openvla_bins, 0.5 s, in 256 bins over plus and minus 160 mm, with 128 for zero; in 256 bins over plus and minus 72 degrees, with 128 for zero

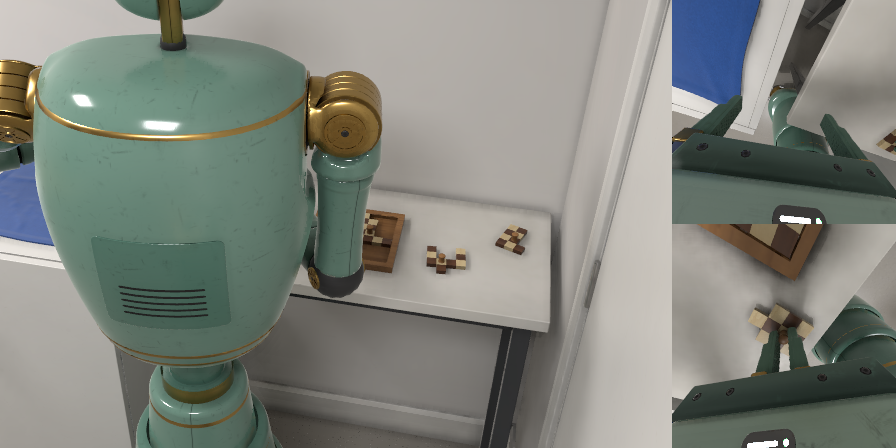R -139 57 1771, -3 81 59, 48 53 -70, 13. L -413 -24 1785, -3 81 59, 100 4 -1, 110. Base. Camera 1119, 3 -81 -59

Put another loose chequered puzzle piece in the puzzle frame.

128 119 122 128 128 128 0 128 128 128 128 128 128 255 128 128 128
